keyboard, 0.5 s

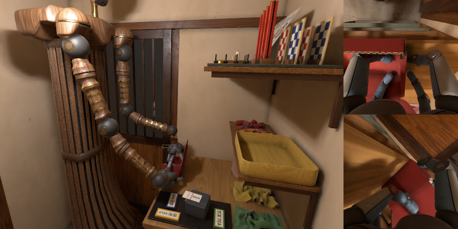R 6 773 1147, 22 48 85, 13 -88 47, 83, tips 0 38 117, 74 -1 181, 0 140 160, -76 2 183. L 67 777 1343, 19 98 -5, -50 14 86, 61, tips 0 36 174, 43 -1 169, 3 -44 171, -39 1 175. Base. Camera 1624, 0 26 96, 100 -2 0

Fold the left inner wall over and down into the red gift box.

L> a2 r13 k5 j2 z16 thumb 0 8 3 index 8 0 2 middle 0 -7 1
